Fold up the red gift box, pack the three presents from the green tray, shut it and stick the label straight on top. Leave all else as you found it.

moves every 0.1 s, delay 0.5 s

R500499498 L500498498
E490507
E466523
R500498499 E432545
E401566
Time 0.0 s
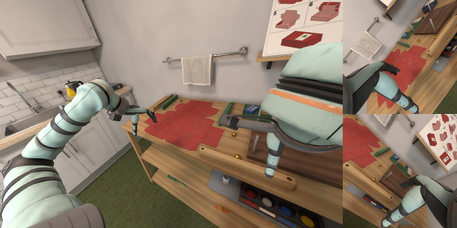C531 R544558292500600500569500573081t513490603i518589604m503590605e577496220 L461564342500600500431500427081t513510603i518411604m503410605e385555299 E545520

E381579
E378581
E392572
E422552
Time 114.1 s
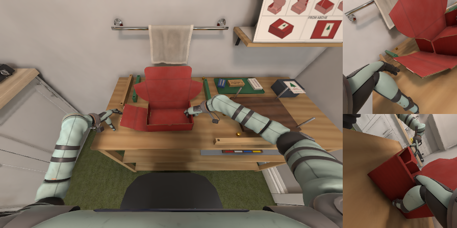C555 R526641346486597522401485503003t511529603i517544605m503546604e601591284 L425635333528596509484514402081t513510603i518411604m504411606e404616236 E500550

L539478502507505502500i501499500
L539484502507505502500
L536489501508505503500e520507509
L531494501508505502500e520507504
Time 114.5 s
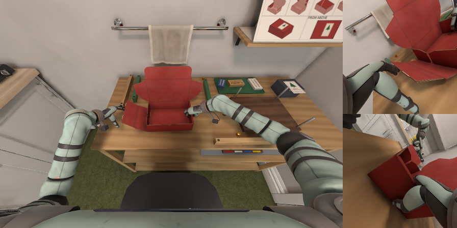C555 R526641347486597522401485503003t511529603i517544605m503546604e601591284 L434626334525596514479519404081t513510603i517411604m504411606e405616239 E500550

Ri498475484 L525498502507504502500
R500502499 L516500501507504502500
L509502501508504501500i501500500
L509505501508504501500
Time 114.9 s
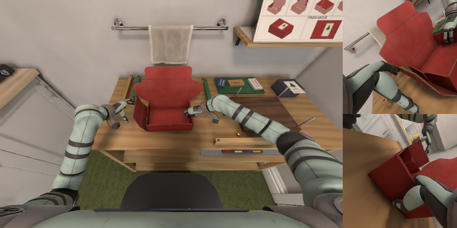C555 R526641347486597522401485503003t511529603i517544605m503546604e601591284 L450616335521595523472528408081t513510603i517411604m504411606e410618245 E500550

L513509501507504501500
L513511501506504501500i501500500
L512513500506503501500
L511516498505503501500
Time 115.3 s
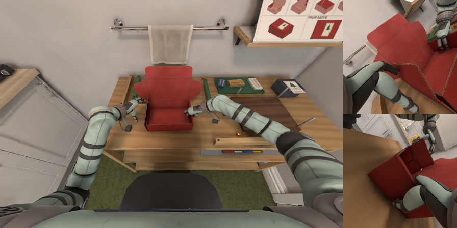C555 R526641346486597522401485503003t511529603i518544605m503546604e601591284 L461615337519592533464538415081t513511603i518411604m504411606e417621245 E500550

L511516497504502501500i501502501
L507510497
Li501505502
Li501506502
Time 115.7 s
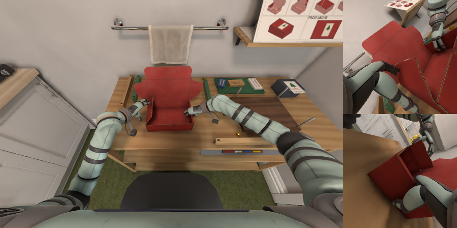C555 R526641347486597522401485503003t511529603i518543605m503546604e601591284 L465619338520589541460546421081t513511603i518410604m504411606e419622242 E500550

hold
Li501506502
Li501507502
L500502500498505502500t500495501i500511502m500504499
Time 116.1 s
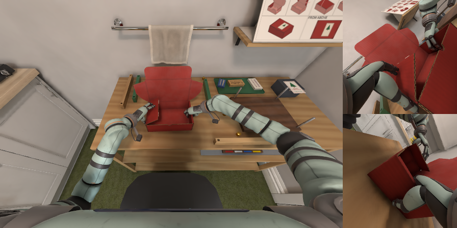C555 R526641346486597522401485503003t511529603i518543605m503546604e601591284 L469625337520586546457550425081t513511603i518407603m504411606e421623238 E500550

L501505501495511505500
Rt504532483i498474483 L501507504494514507500t500495501m500504500
L501508506494515507500t500493500i500507500m500505500
L502508506494515507500i500507500m500506500
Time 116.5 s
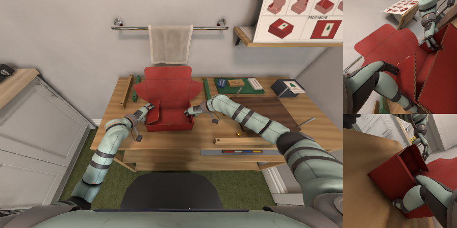C555 R526641347486597522401485503003t511529603i518543605m503546604e601591284 L470625337520586546457550425081t513511603i518410604m504411606e421623238 E500550

L502508507495515508500t500495500i500507500
L501509506496516508500t500495500i501507500m500506500
L501509505497517507500t500494500i501502500m500501500e490484524
L500508503498517506500t500494500
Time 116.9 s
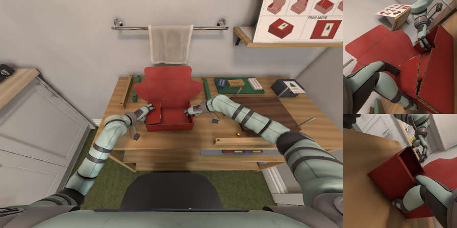C555 R526641347486597522401485503003t511529603i517543605m503546604e601591284 L470628338521591537442542430077t513505604i517417605m504415605e410617248 E500550

L500508503499516506500t500494500
L500509502499516506500t500495500
L499508502500516506500t500495500i500501501
L498507502501516505500t500495500
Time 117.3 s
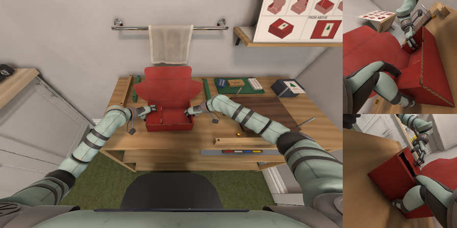C555 R526641346486597522401485503003t511529603i517543605m503546604e601591284 L470631340518595527425531442065t513500604i517424605m504420605e404611258 E500550

L498506501501515505500t500496500
L498505501501512505500t499496500i500502500
L498505501501508506500i500501500
L497504501501503505500t500497500
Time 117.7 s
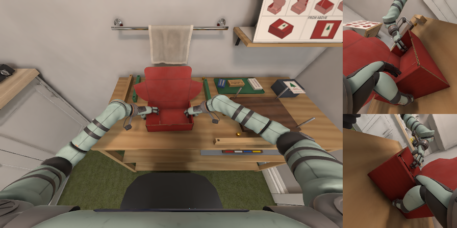C555 R526641346486597522401485503003t511529603i517543605m503546604e601591284 L470635342515597521410523462059t513493604i518423605m504420605e402605266 E500550

L497502501502501504500t500497500
L498502500501500504500
L499502499t500498500
L499502499t500498500
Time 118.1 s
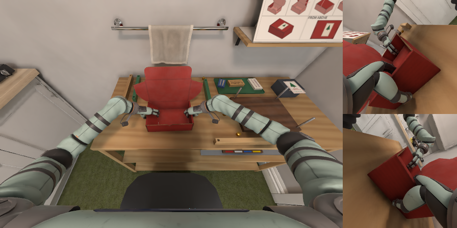C555 R526641346486597522401485503003t511529603i517543605m503546604e601591284 L469638342513597520403516483054t513488604i518422605m504420605e402602271 E500550

L498501499t500498500
Lt500498500
L499500500t500498500
L499500500t500498500
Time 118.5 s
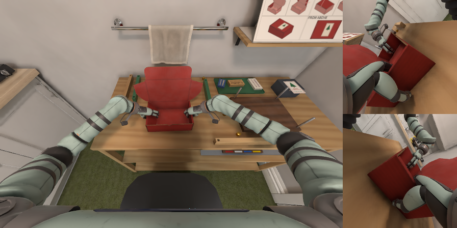C555 R526641346486597522401485503003t511529603i517543605m503546604e601591284 L468640343507597521401510487052t513485604i518421605m504420605e402601273 E500550

Lt500498500
L498500499t500495499i500508501m500504501
Lt501481494i500518500m500509500
L498499500t503469487i499527498m500514499
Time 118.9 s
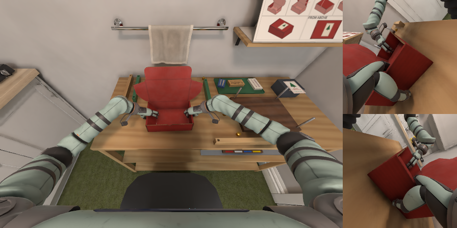C555 R526641346486597522401485503003t511529603i517543605m503546604e601591284 L467641343506598521401509486050t513483604i518421605m504420605e402601272 E500550

L498498500501500499500t503471487i499525497m500512499
L499498499t503473487i499524494m500513498
L500499499i500525494m500511498
L500499500500500499500t504474487i500525493m500511498
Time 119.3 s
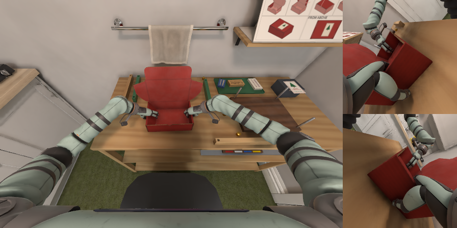C555 R526641346486597522401485503003t511529603i517543605m503546604e601591284 L467641343506598521401509486047t513481604i518422605m504421605e401601272 E500550

L500498500500500498500t504472485i500523493m500510498
Lt504471484i499521493m500508498
L501498499t504470483m500507498
hold
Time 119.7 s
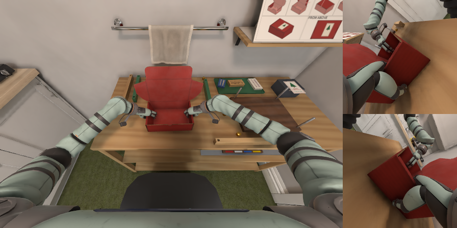C555 R526641346486597522401485503003t511529604i517543605m503546604e601591284 L466641343507597522401510486023t513468601i517433605m504432605e401601271 E500550

Li499517494
Lm500505499
hold
hold
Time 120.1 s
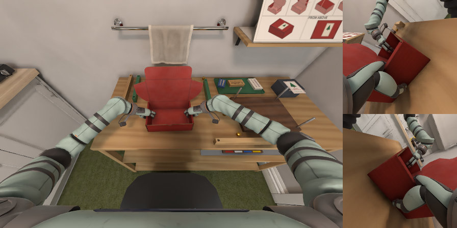C555 R526641346486597522401485503003t511529604i517543605m503546604e601591284 L466641343508597522402511486013t514466602i518442604m504439604e401601271 E500550

hold
L502498499500500500500t504470482
Ri498474482m501491496 L502498499500500499500
L501498499501501497500
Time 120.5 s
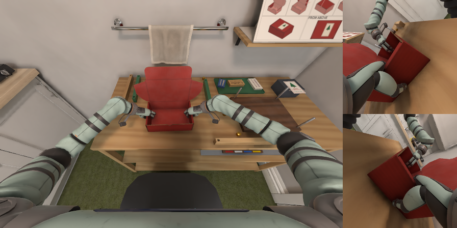C555 R526641346486597522401485503003t511529604i517543605m503546604e601591284 L466641343507597522402511486011t514466602i518443604m503441604e401601271 E500550

L500498499
L500499499501500497500
L500499499501500496500
L500499499501501496500
hold
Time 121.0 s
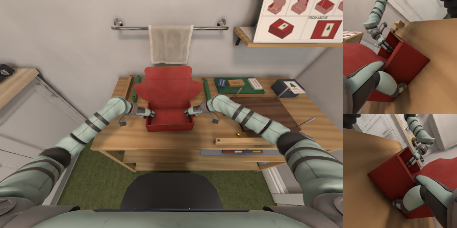C555 R526641346486597522401485503003t511529604i517543605m504546604e601591284 L466641343507597521402510485010t514465602i517444604m503441604e401601271 E500550

hold
hold
hold
L504498499500500502500t501485493i500508498m500502499
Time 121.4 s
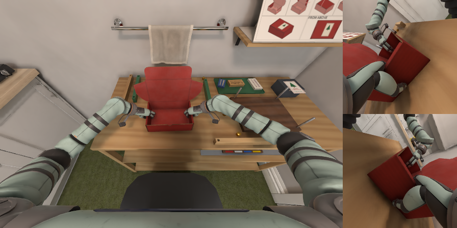C555 R526641346486597522401485503003t511529604i517543605m505546604e601591284 L465641343510597522402513486010t514465602i517444604m503441604e400602270 E500550

L505497500500500504500t501500500i500500501m500501500
L506498500500500505500t500500499i500499500m500499500
L506499500500500505500t500499499
L504500500500500505500i500500499m500499500
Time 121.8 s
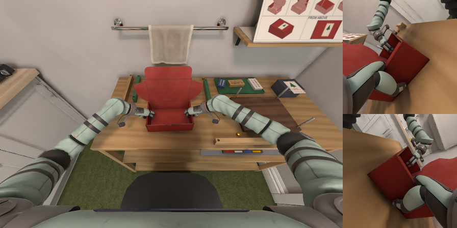C555 R526641346486597522401485503003t511529604i517543605m505546604e601591284 L465641343511597522402515486009t514464602i517444604m503441604e401602270 E500550

L503500499500500505500i500501500m500502500
L503500499500501504500t500494498i500503500m500504500
L503500500500501504500t501493498i500504500m500505500
L502500500500500503500t501491498i500504500m500505500
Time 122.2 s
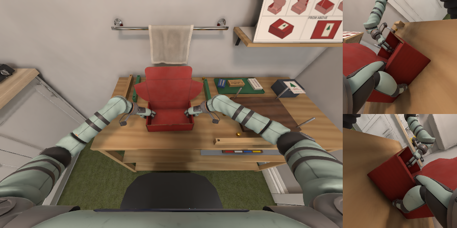C555 R526641346486597522401485503003t511528604i517543604m505545604e601591284 L466641343505598521401508486014t514469603i518443605m503441604e401601272 E500550

Lt501490497
Lt501489497
Rt506533483m500492496 Lt501488496i500503499
Lt500494498i500502500m500501500
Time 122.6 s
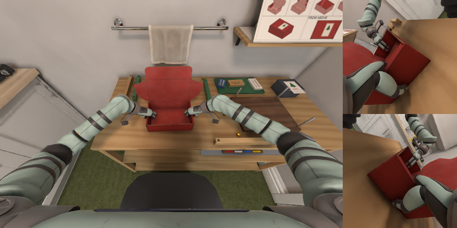C555 R526641346486597522401485503003t511528604i517543604m505545604e601591284 L467641343499598521401502486013t513470603i518445604m503443604e402600274 E500550

Lt502483493i500511497m500506498
L501500499t504472485i499519493m500510496
L500500499500500499500t505467481i499521490m501512495
L500500499500500498500
L500499499500500497500
L499498500501500496500i500517492m500508497
L498498500501500495500
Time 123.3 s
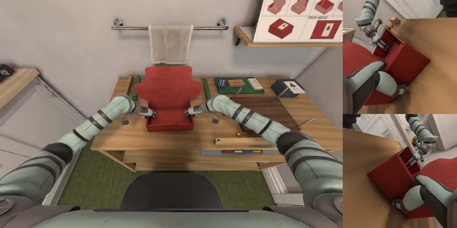C555 R526641347486597522401485503003t511528604i517543604m505545604e601591284 L467641343497598520401500486009t513469604i518448605m503446604e402599275 E500550

L497498499501500495500
L497498499501500495500
L497497499501500495500i499519491m500510495
hold
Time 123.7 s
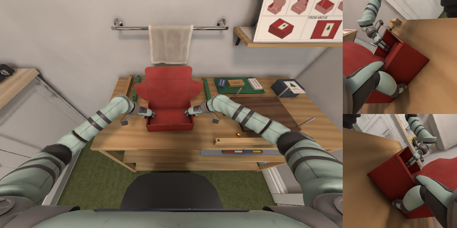C555 R526641346486597522401485503003t511528604i517543604m505545604e601591284 L466642343501598521401504486003t513466603i517451604m504449604e401600273 E500550

hold
hold
L501497499506500494500t504472484i500517492m500509496
L503497498511499491500t504476487i500514493m500508496
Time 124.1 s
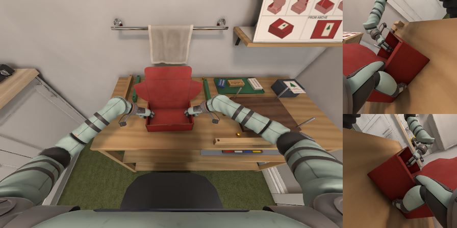C555 R526641346486597522401485503003t511529604i517543604m505545604e601591284 L466641343507597522401510486004t513466603i518451604m504448604e400601271 E500550

L503497497512498490500t503477489i499511495m500506497e504518476
L502499497511499491500t502478490i497508496m501504498
L503502498508500495500t502479490i498507497
L503505499504500498500t502480491i500506498m500503499
L503508499t501480491i500505498
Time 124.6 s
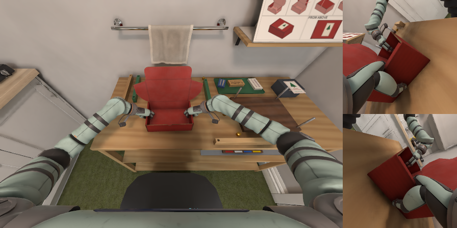C555 R525641346486597522401485503003t511529604i518543605m505546604e601591284 L466641343510596524402513486004t513467603i518452604m503449604e400602269 E500550

L502511499
L502513499t501481492i499507497m500503498
L502514500
L502514500i500506497
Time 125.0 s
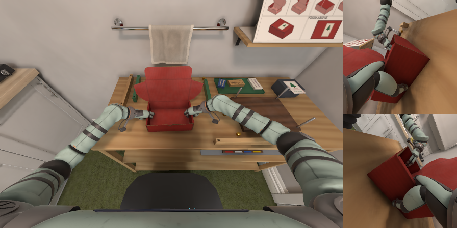C555 R526641346486597522401485503003t511528604i518543604m505545604e601591284 L467641343518591537404525486005t514469604i517453603m504450604e401607262 E500550

hold
Lt502482493
hold
hold
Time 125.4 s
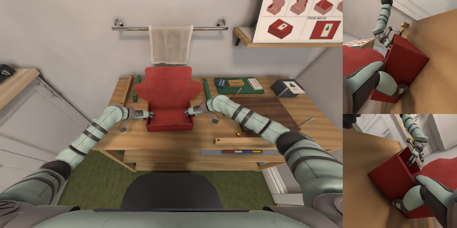C555 R526642347486597522401485503003t511529604i518543604m505546604e601591285 L466641343519591536405526485005t513469604i517452604m503449604e401607263 E500550

R500501500t503518494i499486493m499496498 L502512500501501502500t501490497i500503499m500501500
R500500500499500499500t500499500i500499500m500499500 L502509501499502504500t500499500i500499500m500500501
R500499500i500501500m500501500 L502507501498502504500t500501500m500499500
R501499500t500499500i501501500m501502500 L501504501497501504500t500502500i500498500m500498500
R501498500500500499500t500499500i500502500m501502500 L501502502496501504500t500502499i500498500m500497499
R501496500t500498500i500502500m500503500 L501499502495501504500t501503500i500497500m500497500
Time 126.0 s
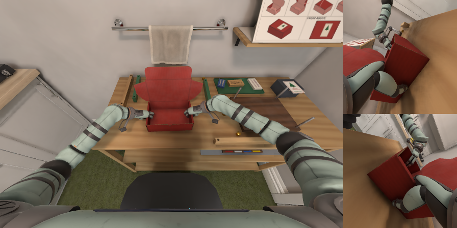C555 R526641347486597522401485503003t511529604i518543604m505546604e601591285 L466641344519591536405526485006t513469604i518453603m503449604e401607264 E500550

R501494499t501492500i500512500m500509501 L500495501496501505500t500511500i500490501m500491500
R500490499500500499500t502487500i500519499m499515501 L499490500496501504500t500516501i500483502m500486501
R500482498t501484500i500521500m499516501 L499481499t500520501i500479502m500481501
R499475498t501483500i500520500m499518500 L500474499499500501500t500519500i500480501m500481501
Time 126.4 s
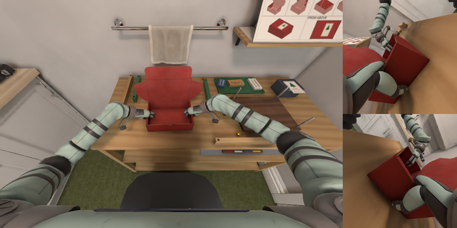C555 R526641347488597521401487503008t511526604i518546605m505548604e601590285 L467641343515595529403519486010t512471604i518450603m503448604e401604268 E500550

R499469498499502500500t500486500i500515500m499516500 L500468499499498501500i500488500m500488500
R500464499499505501500m499512500 L500464499498495500500
R500459500498509501500 L500460499498491500500
R500459500497512500500 L500459499498488500500e493485508
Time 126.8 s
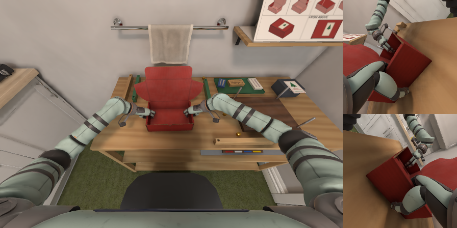C555 R526639346489597521401488503023t512520604i518555605m505555605e602589284 L466639343510597523402514486026t513480604i518442605m503440604e400601270 E500550

R500474499498508500500 L500473499498492499500
hold
hold
L500499500
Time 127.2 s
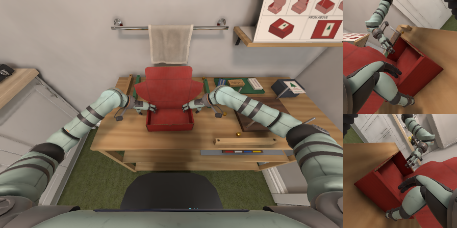C555 R526626346490597521401488507060t512503604i518576605m504575605e605582286 L466626343508597521402512482062t512497604i518423606m503423605e397595274 E500550

R500499499
hold
R500498498 L500499498
R500498497 L501498497
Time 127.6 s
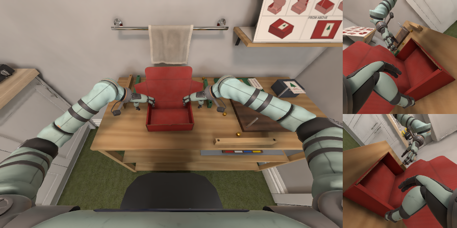C555 R526615346492598520402488519064t512501604i518577605m504577605e608575288 L466615343507598520405512471063t512498604i518423606m503422605e394591276 E500550

hold
hold
hold
B500499501
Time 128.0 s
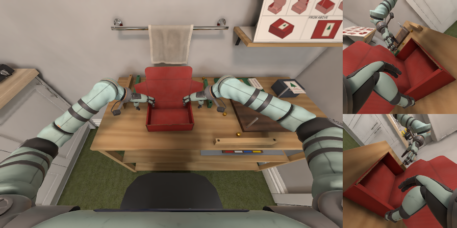C555 R526615346492598519402488519064t512501604i518577605m504577605e608575288 L466615343507598520405512471063t512498604i518423606m503422605e394591276 E500550

B498497505
B495494511
R501498498 B492490519
B489486526
B486483532
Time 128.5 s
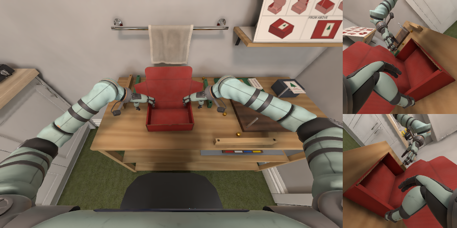C555 R526615346492598519402488518064t512501604i518577605m504577605e608575288 L466615342507598520405512471063t512498604i518423606m503422605e394591276 E500550

B483480538
B481476544
B479472549
B477469555
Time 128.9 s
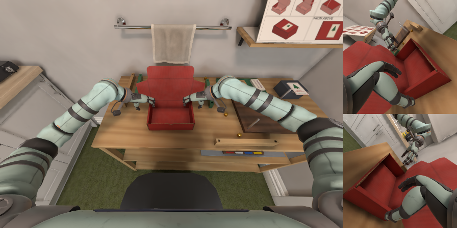C555 R526615345492598519402488518064t512501604i518577605m504577605e609575287 L467615342507598519405513471063t512498604i518423606m503422605e395591275 E500550

B475467560
B474464565
B472461569
B470459572
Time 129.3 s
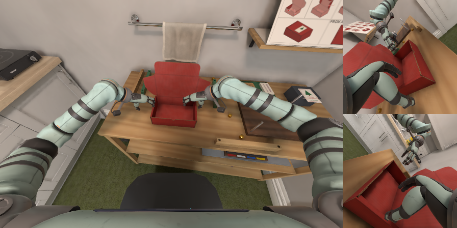C555 R526615345492598519402488518064t512501604i518577605m504577605e609575287 L466615342507598520405513471063t512498604i518423606m503422605e395591276 E500550

B469458576
B469456579
B468455580
B467454582
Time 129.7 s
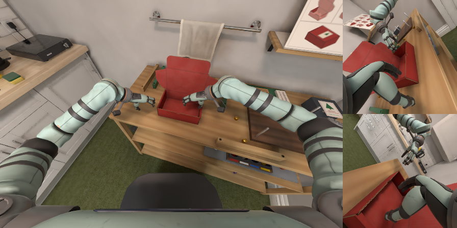C555 R526615346492598519402488518064t512501604i518577605m504577605e609575288 L466615342507598520405513471063t512498604i518423606m503422605e395591276 E500550

B467453583
B467453583
B467454583
B467454582
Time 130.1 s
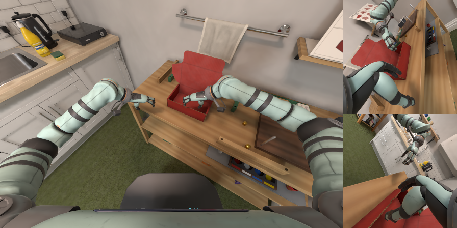C555 R526615346492598519402488518064t512501604i518577605m504577605e609575288 L466615343507598520405513471063t512498604i518423606m503422605e395591276 E500550

B467454581
B468455579
B469457576
B470459573
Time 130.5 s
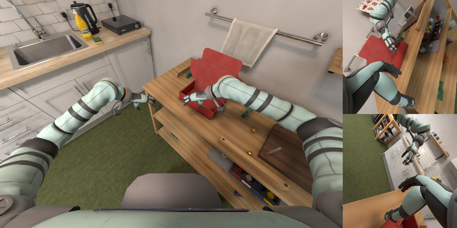C555 R526615346492598519402488518064t512501604i518577605m504577605e608575288 L466615343507598520405513471063t512498604i518423606m503422605e395591276 E500550

B472461570
B473464566
B475466561
L499499499 B477469556
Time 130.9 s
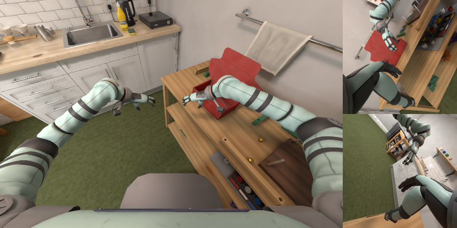C555 R526615346492598519402488518064t512501604i518577605m504577605e608575288 L466615343507598520405513471063t512498604i518423606m503422605e395591276 E500550

B479472551
B480475546
B483478540
B486481534
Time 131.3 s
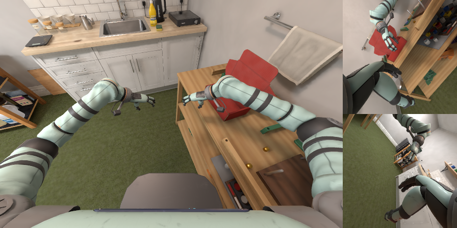C555 R526615346492598519402488518064t512501604i518577605m504577605e608575288 L466615343507598520405512471063t512498604i518423606m503422605e394591276 E500550

B489485527
B491489520
B494493514
B497497507
